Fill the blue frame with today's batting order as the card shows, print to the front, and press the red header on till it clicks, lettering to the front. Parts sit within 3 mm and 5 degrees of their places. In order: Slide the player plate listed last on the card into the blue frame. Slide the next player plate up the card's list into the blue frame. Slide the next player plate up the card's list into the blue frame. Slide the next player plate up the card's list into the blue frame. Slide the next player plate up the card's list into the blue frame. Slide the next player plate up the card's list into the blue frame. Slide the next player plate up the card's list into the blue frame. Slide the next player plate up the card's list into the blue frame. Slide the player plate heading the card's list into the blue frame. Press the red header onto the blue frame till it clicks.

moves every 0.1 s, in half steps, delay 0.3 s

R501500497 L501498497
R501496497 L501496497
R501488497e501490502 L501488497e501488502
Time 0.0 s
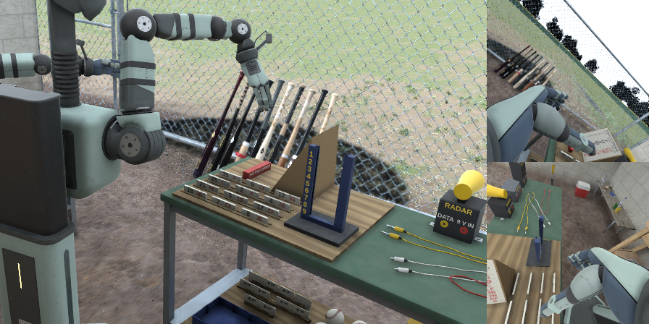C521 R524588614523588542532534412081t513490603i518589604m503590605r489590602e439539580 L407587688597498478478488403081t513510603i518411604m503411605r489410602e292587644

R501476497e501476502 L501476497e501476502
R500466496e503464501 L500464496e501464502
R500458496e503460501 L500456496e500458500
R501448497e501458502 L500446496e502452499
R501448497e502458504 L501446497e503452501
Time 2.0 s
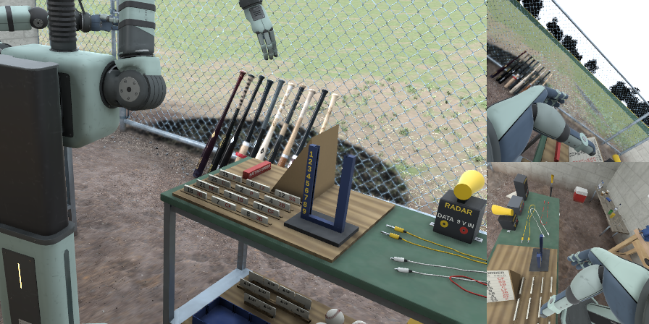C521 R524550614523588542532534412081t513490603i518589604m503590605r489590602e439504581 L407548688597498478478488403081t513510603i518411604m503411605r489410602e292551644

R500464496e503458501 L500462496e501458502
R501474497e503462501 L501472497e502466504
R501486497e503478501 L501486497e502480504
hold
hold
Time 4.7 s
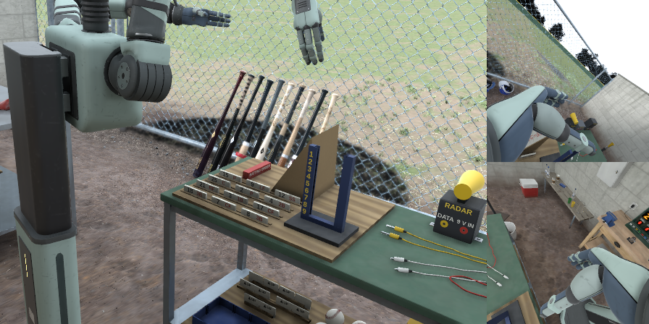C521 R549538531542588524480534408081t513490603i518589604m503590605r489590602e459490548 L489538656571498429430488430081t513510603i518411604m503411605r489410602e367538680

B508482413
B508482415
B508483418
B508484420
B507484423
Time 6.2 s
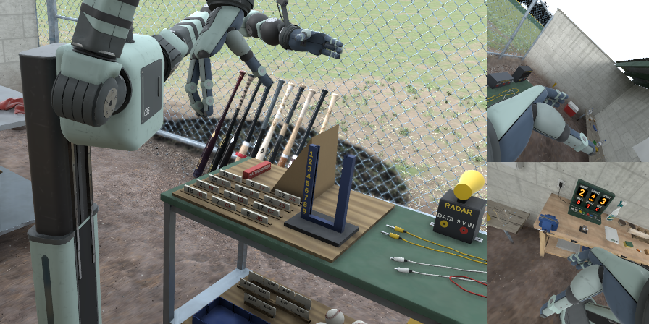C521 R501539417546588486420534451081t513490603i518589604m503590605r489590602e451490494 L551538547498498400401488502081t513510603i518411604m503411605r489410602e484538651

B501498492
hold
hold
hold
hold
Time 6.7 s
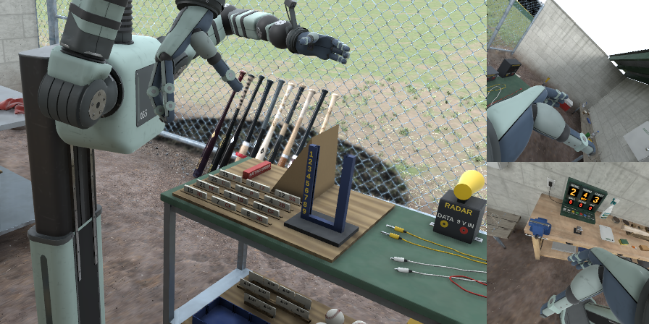C521 R492539409545588483416534457081t513490603i518589604m503590605r489590602e448490490 L551537534490498401401488510081t513510603i518411604m503411605r489410602e493538644

hold
L496502500
L493516514504502500500t500497501i500503501m500504500r500504500
L490536529512504501500t500493501i500507501m500507500r500507500
L490554540520508504500t500490501i500510501m500510500r500510500
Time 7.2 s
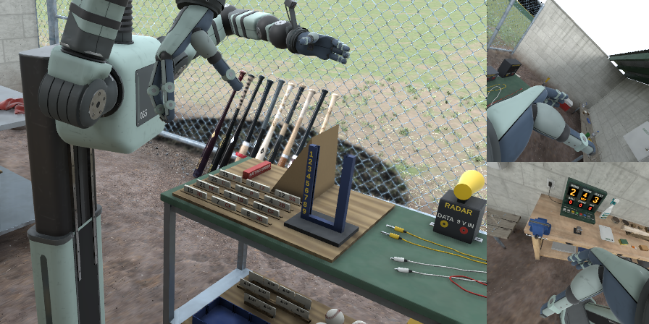C521 R492538409545588482416534457081t513490603i518589604m503590605r489590602e448490490 L551537535490498401401488510081t513510603i518411604m503411605r489410602e493538644

L494570543528514507500t500489500i500510500m500511500r500511500
L499580540531518510500t500489500i500510500m500511500r500511500
L502584532532520511500t500489500i500510500m500511500r500511500
L503586525532520511500t500489500i500511500m500511500r500511500
L502586519531520510500t500489500i500511500m500511500r500511500
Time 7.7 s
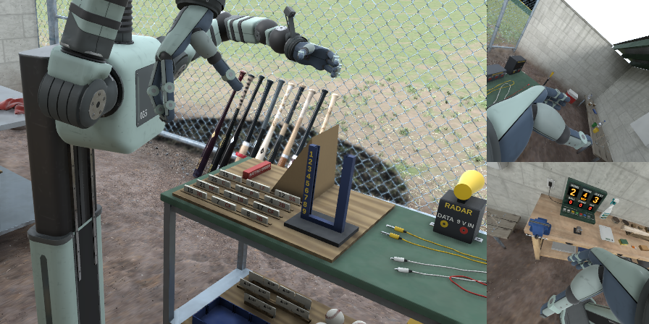C521 R492538409545588483416534457081t513490603i518589604m503590605r489590602e448490490 L550549542484510402402483514066t513500605i518422606m503421605r490421602e489544648

L500586518531520510500t500489500i500511500m500511500r500510500
L498588519533518509500t500490498i500506499m500503499r500505500
L496586520533518509500t500502500i500501500m500501500r500501500
L493586519533516509500t500502500i500501500m500502500r500502500
L492584520535516508500t500501500i500501500m500501500
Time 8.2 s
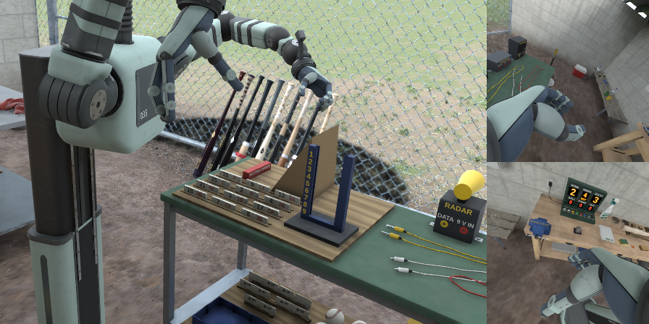C521 R492539409545588483416534457081t513490603i518589604m503590605r489590602e449490489 L550573549465534413408468525033t513484605i518438606m503438605r490438602e491542646

L490582520536514505500t502481495i500511497m500505498
L486578522536512505500t500499500i500501500m500501500
L483576526537510502500t500499500i500501500
L481572529538510502500t499507502i500495501
L479568530538510500500e526486466
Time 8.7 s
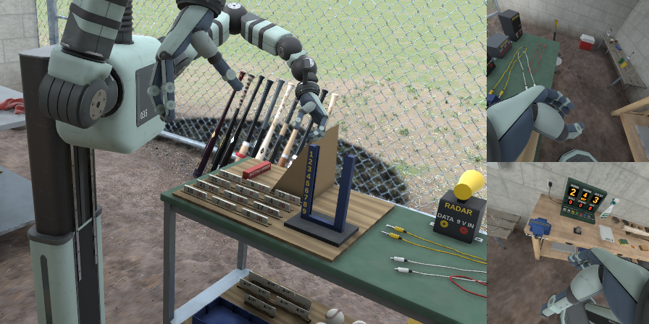C521 R492538409545588482416534457081t513490603i518589604m503590605r489590602e448490490 L549596556450554433415454526023t513478603i518444605m503441605r490441602e499536638

L477564535538508500500
L476560538537506498500
L474556543539506497500
L472554549538506495500
L472550553537506494500
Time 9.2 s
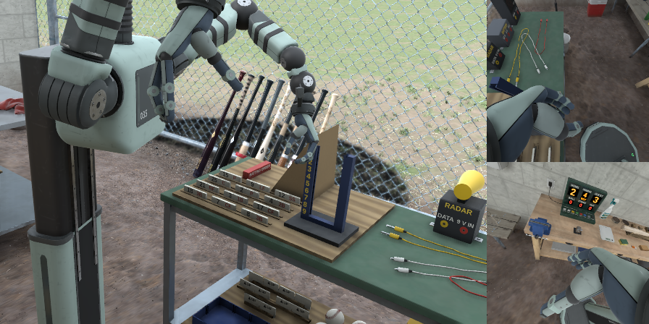C521 R492539409545588483416534457081t513490603i518589604m503590605r489590602e448490490 L544616565444572459418445516025t513479604i518442605m503441605r490441602e505531630

L472546558537504494500
L474542561536504492500
L474542566537504489500
L472540571537506489500
L472538576536506487500
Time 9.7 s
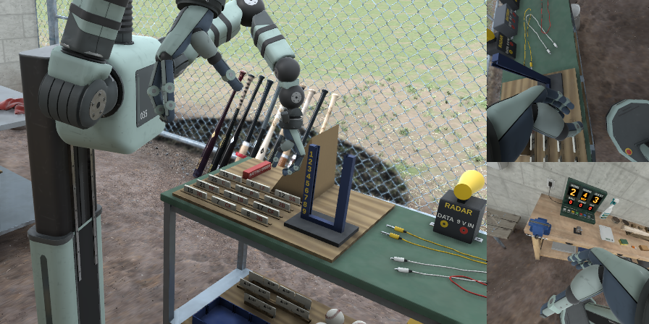C521 R492539409545588483416534457081t513490603i518589604m503590605r489590602e448490490 L538630579446583488416445501025t513479604i518442605m503441605r490441602e509528623

L471534578536506487500
L470532581535508485500e517520490
L467532584533508486500
L466532587533508486500
L462530587533510486500
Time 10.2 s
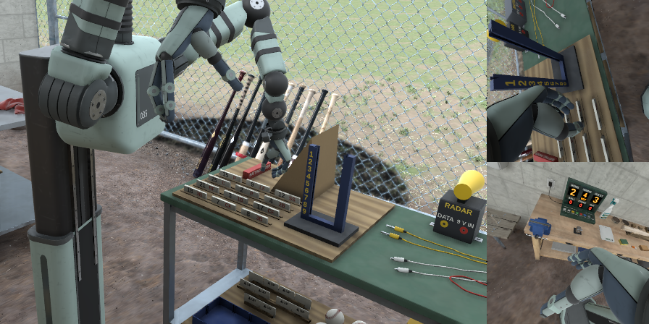C521 R492539409545588483416534457081t513490603i518589604m503590605r489590602e448490490 L531640599454587518411456489025t513479604i518442605m503441605r490441602e513528617

L457528582535510485500
L450526577533510486500
L448528571532508489500
L458528556523506493500
L473526537514504498500
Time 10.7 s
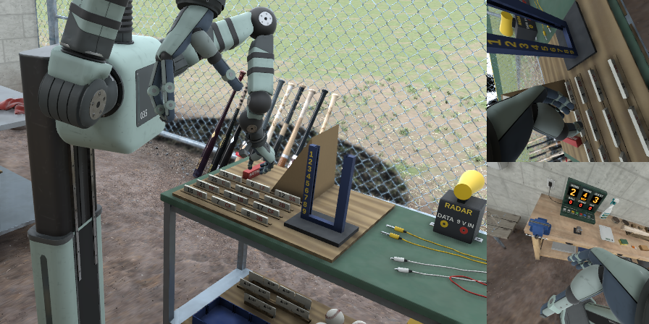C521 R492538409545588483416534457081t513490603i518589604m503590605r489590602e448490490 L522649622467582548405471485025t513479604i518442605m503441605r490441602e518537614

L484516518
hold
hold
hold
hold
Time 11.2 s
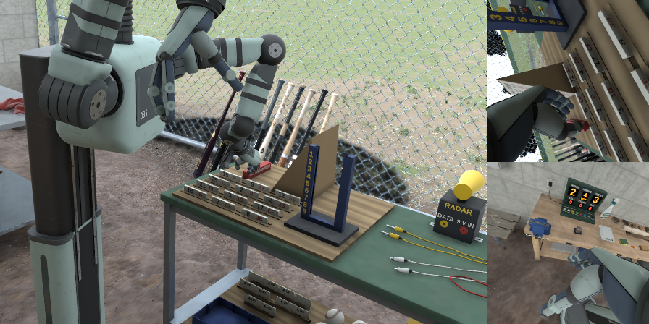C521 R492539409545588483416534457081t513490603i518589604m503590605r489590602e448490490 L514655636474573563403479485025t513479604i518442605m503441605r490441602e525553607

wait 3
L496498500
hold
L497498499
hold
L498498510496494495500e489492528
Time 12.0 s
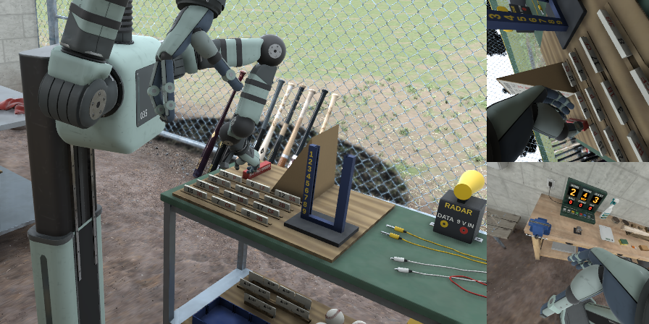C521 R492538409545588483416534457081t513490603i518589604m503590605r489590602e448490490 L514655636474573563403479485025t513479604i518442605m503441605r490441602e525553607

L496496533490482489500e472476562
L495504560483468479500e452468594
L499518582480456472500e434472609
L501530599476448469500e426482604
L496534608474448468500
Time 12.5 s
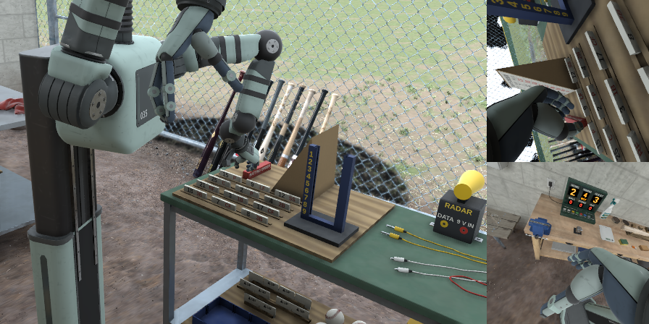C521 R492539409545588483416534457081t513490603i518589604m503590605r489590602e448490490 L513655640473577558404483478025t513479604i518442605m503441605r490441602e522551613

L485530609470450465500
L469522608469452462500
L459518599466456461500
L452518589465458459500
L459526568473468466500
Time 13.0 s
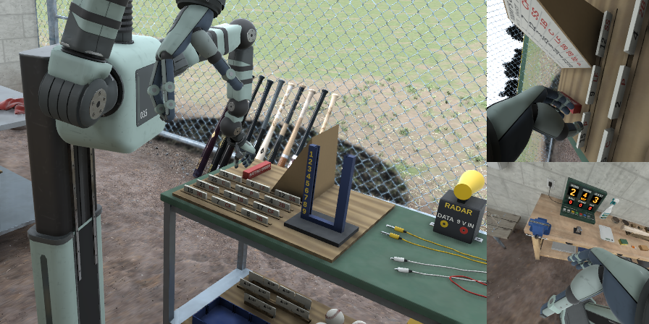C521 R492538409545588483416534457081t513490603i518589604m503590605r489590602e448490489 L511663666478594526421498439025t513479604i518442605m503441605r490441602e504547638

L476540538486482480500
L491536513
L498518501499498498500
L499502498
hold
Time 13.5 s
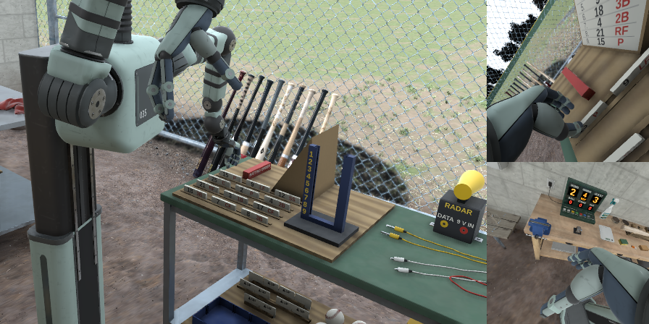C521 R492538410545588482416534457081t513490603i518589604m503590605r489590602e449490489 L503672682500600501440500420025t513479604i518442605m503441605r490441602e489555649

hold
hold
hold
L497498499
hold
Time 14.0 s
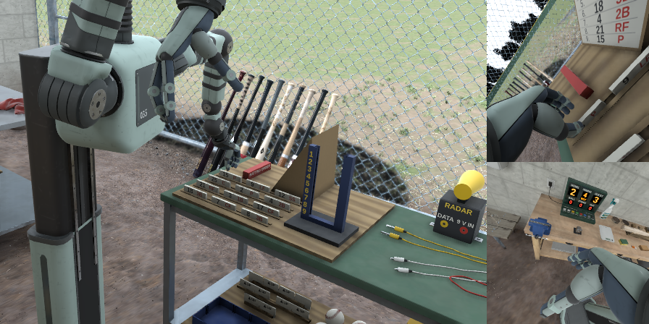C521 R492539409545588483416534457081t513490603i518589604m503590605r489590602e449490489 L503673682500600500440500420025t513479604i518442605m503441605r490441602e487557651

hold
L497512495t500497500i500502500m500503500r500504500
L498526492t500495500i500504500m500505500r500505500
L499534494r500505500
L499534498t500496500i500504500m500505500r500505500
L499524498t500497500i500504500m500505500r500505500
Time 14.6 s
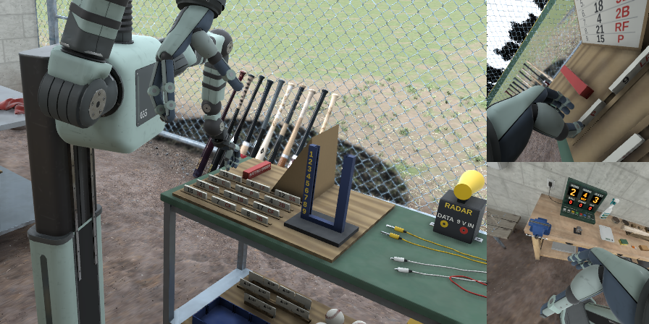C521 R492539409545588483416534457081t513490603i518589604m503590605r489590602e449490489 L503674682500600501440500420025t513479604i518442605m503442605r490442602e486558651

L499510498t500497500i500504500m500505500r500505500
L499500498500502500500t500496500i500504500m500505500r500505500
Lt500496500i500504500m500505500r500505500
Lt500496500i500504500m500505500r500505500
Lt500501500i500504500m500500499r500501500
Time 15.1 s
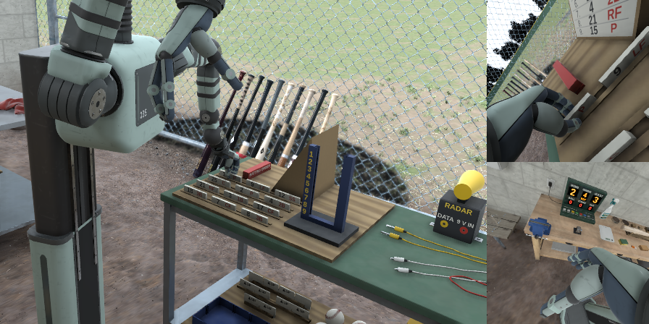C521 R492538409545588482416534457081t513490603i518589604m503590605r489590602e449490489 L503681681500600500440500420011t513473604i518448605m503450605r490450602e478564654

L497496499i500504500m500499499
L497490499i500505500
L498468496t500495499i500501500m500501500r500502499
L505444491t500490497i500502498m500503499
L520426473500498500500t501486496i499504497m500504499
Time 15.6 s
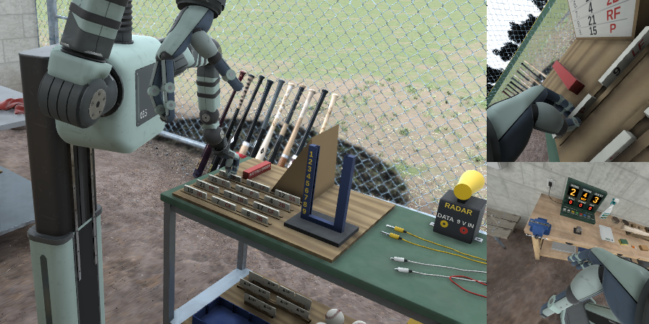C521 R492538409545588482416534457081t513490603i518589604m503590605r489590602e449490489 L503681681500600500440500420007t513473605i518453605m503453605r489454603e478564654

L538420455501496502500i499506497
L552424442504496503500i499507497r501502499e556422451
L559430434504496505500t500490497i500508497
L560434431504494505500
L565436431505494506500r500501500
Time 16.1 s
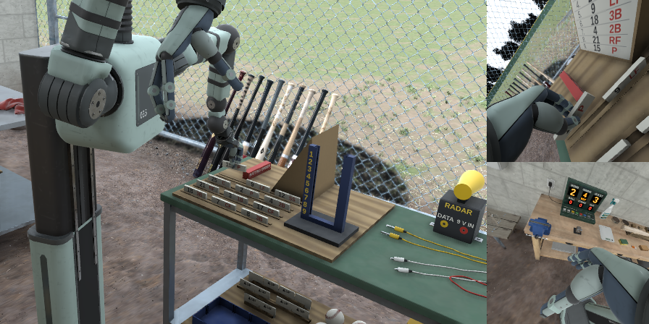C521 R492538409545588482416534457081t513490603i518589604m503590605r489590602e449490489 L508667677500600500441500419004t513469604i517453605m503454605r489455602e494550646

L566438433507496506500
L567438432506496504500
L566438433506498504500
L566438433506498504500
L564438434505500502500
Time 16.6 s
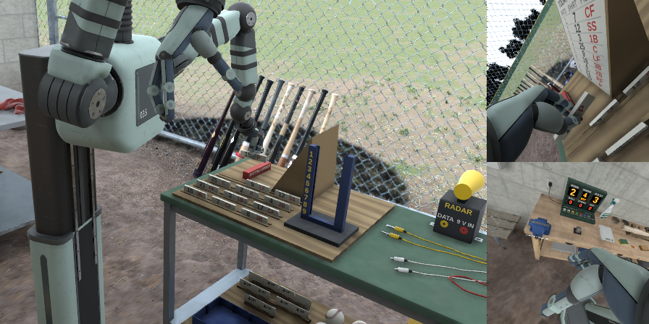C521 R492538409545588482416534457081t513490603i518589604m503590605r489590602e449490489 L524650660495600505444502417004t513470604i518453605m503454605r490455602e504533632

L564436434503502501500
L562434435503504501500
L558432435502506499500
L555430434499508498500
L552428433496510497500e480462467
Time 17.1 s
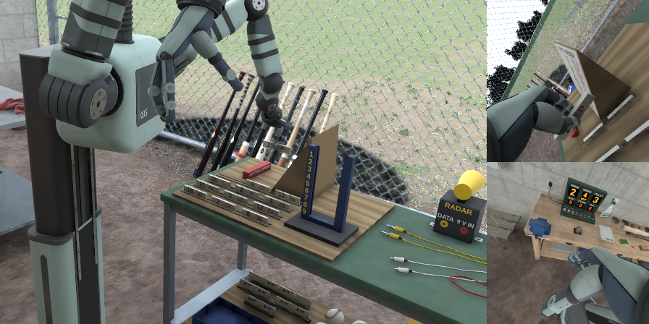C521 R492539409545588482416534457081t513490603i518589604m503590605r489590602e448490490 L543634643494599509445504417004t513470604i518453605m503454605r490455602e510522615

L547428431493512494500e475462474
L543430427490512494500e475464474
L544446419488510494500
L549466412489510496500
L555488412492508497500
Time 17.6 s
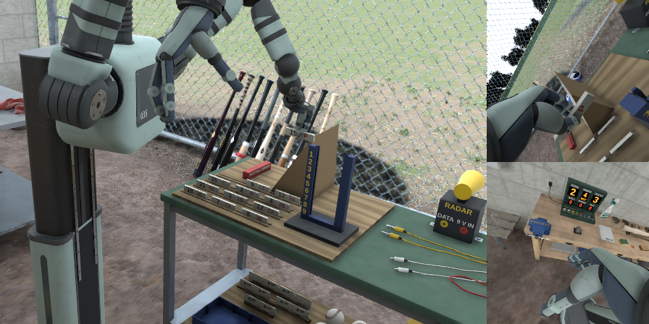C521 R492539409545588483416534457081t513490603i518589604m503590605r489590602e448490490 L557616625496600508439504421004t513470604i518453605m503454605r490455602e507512604

L560504416495506498500
L550512434
L537508451499502498500
L517502476m500504498r500502499
hold
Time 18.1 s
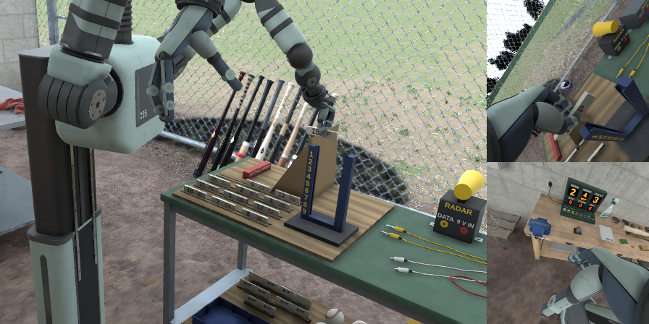C521 R492539409545588483416534457081t513490603i518589604m503590605r489590602e448490490 L572609604500600500433500426004t513470604i518453605m503454605r490455602e509510593

hold
hold
L498500501
hold
L500500500
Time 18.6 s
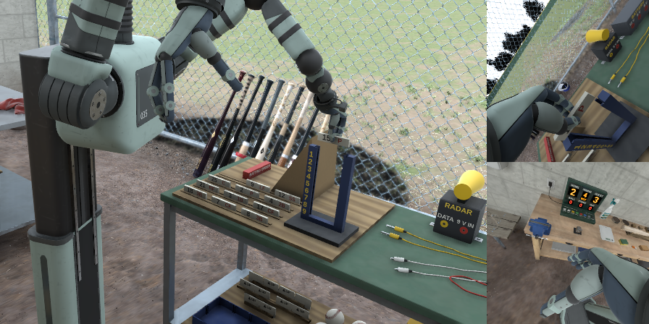C521 R492538409545588483416534457081t513490603i518589604m503590605r489590602e448490490 L577610597501600500433501426004t513470604i518453605m503454605r489455602e512513588

hold
hold
hold
L499506503509496509500
L501512502517494516500
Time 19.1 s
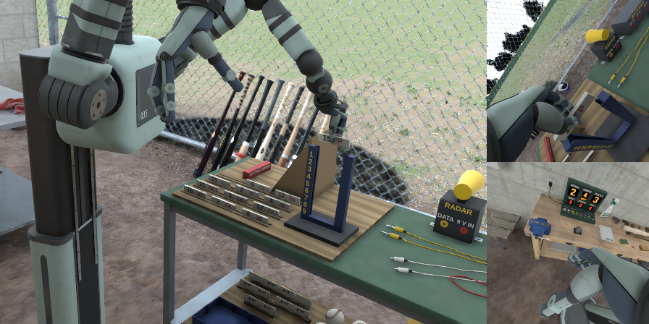C521 R492539409545588483416534457081t513490603i518589604m503590605r489590602e448490490 L577610597501600500433501426004t513470604i518453605m503454605r489455602e512513588

L501518497515496513500
L498520496
L497518499
L496514502
L497512504
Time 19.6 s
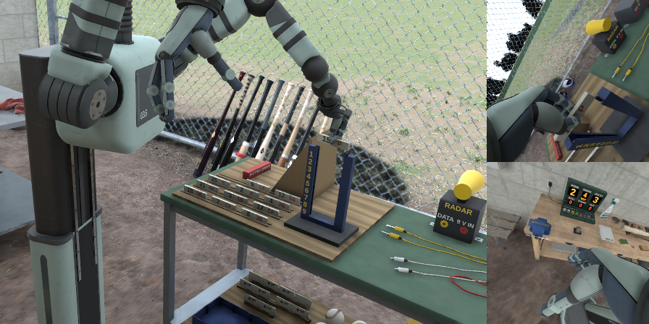C521 R492539409545588483416534457081t513490603i518589604m503590605r489590602e448490490 L577612598493599508435501424004t513470604i518453605m503454605r489455602e515517582

L498514501
L499514498
L501512497499500498500
L498510501496500497500
L496512502495500494500
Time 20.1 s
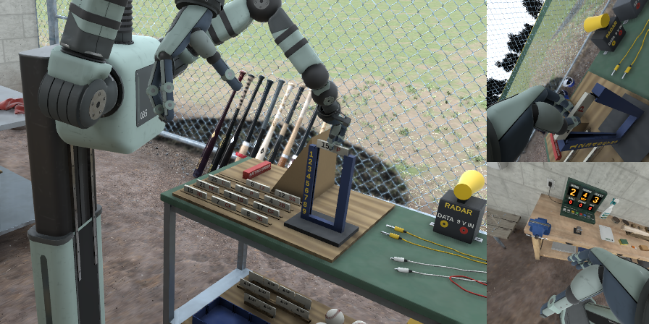C521 R492538409545588483416534457081t513490603i518589604m503590605r489590602e448490490 L577617598493599509435502424004t513470605i518454605m503454605r489455602e517520582

L496508502
hold
hold
hold
hold
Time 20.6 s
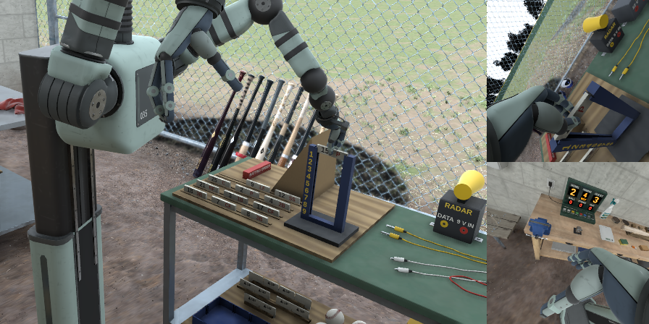C521 R492539409545588483416534457081t513490603i518589604m503590605r489590602e448490490 L578620597496600506435502424004t513470605i518454605m503455605r489455602e518521583

hold
L497498504
hold
hold
hold
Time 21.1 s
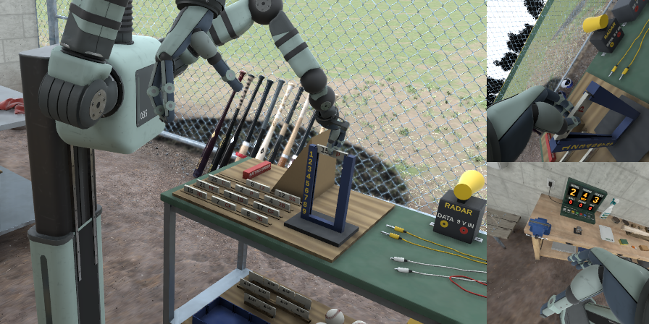C521 R492539409545588483416534457081t513490603i518589604m503590605r489590602e448490490 L577620597496600506435502424004t513470605i518454605m503455605r489455602e518521583

L496514502t500482493i499510496m501505497
L498534501499500498500t502474488i499515493m501508496r500503499
L498558501
L498574501t502474488i499515493
L500582500r501504498
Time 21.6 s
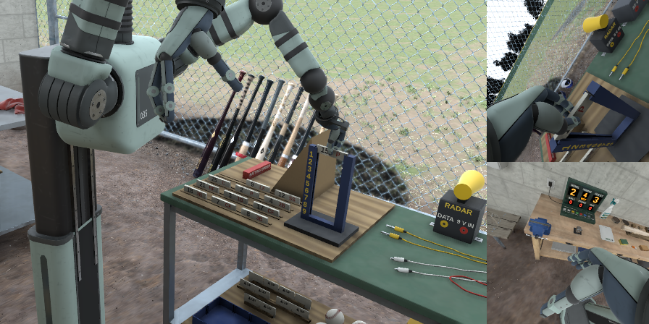C521 R492539409545588483416534457081t513490603i518589604m503590605r489590602e448490490 L577621598496600506435502424003t513470605i518454605m503455604r489455602e518522583

L500586500
L498586501
L500586500499500498500
L500588500
L499588498
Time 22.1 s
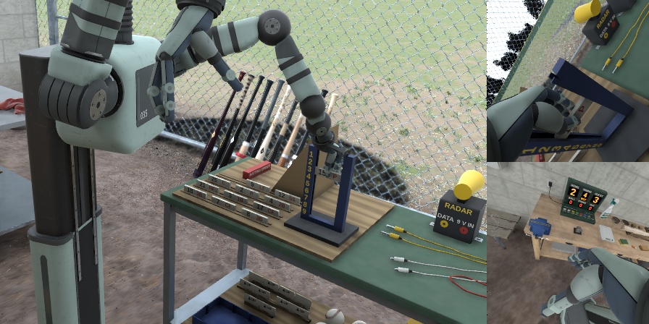C521 R492539409545588483416534457081t513490603i518589604m503590605r489590602e448490490 L578640598496600506435502424002t513470605i521455605m503455604r489456602e524536581

L499584498
L499578498
L499562498
L499542498
L499520498t501473487i495515492r500502499
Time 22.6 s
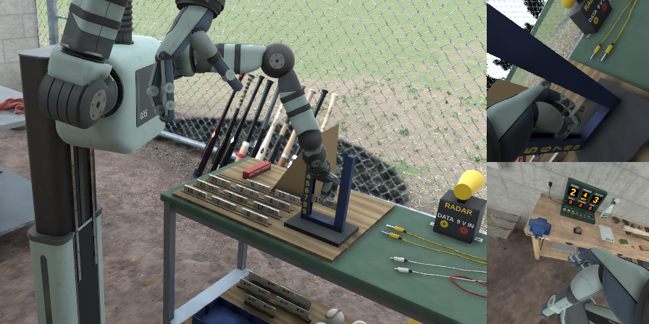C521 R492539409545588483416534457081t513490603i518589604m503590605r489590602e448490490 L578663598497600506435502424002t514470605i521455605m503456604r490456602e528556578

hold
hold
hold
Lt502479491i498512495m501506497
Lt500493498i499504499m500502499r500501500
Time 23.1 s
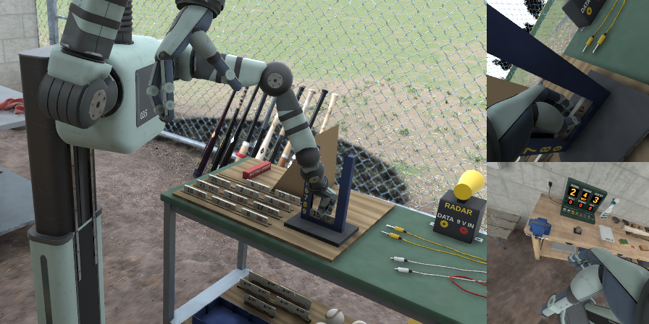C521 R492538409545588483416534457081t513490603i518589604m503590605r489590602e448490490 L578673598497600506435503424002t513470604i519455605m503455604r489456602e528566577

Lt500501500i501500500m500499500r500499500
Li501499500
Lm500499500r500499500
L498498501t500500499i500499500m500499500r500498500
Lt500502500i500497500m500497500r500496500
Lt500506499i500492499m500493500r500491500
Lt500508500i499490500m500490501r500488500
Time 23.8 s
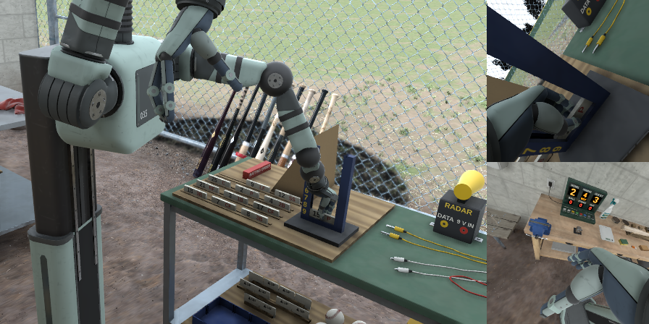C521 R492539409545588483416534457081t513490603i518589604m503590605r489590602e448490490 L578673598497600506435502424006t512472605i519453605m503454605r489455602e528566577

Lt500506500
Lm500495501
hold
hold
Lt500499500
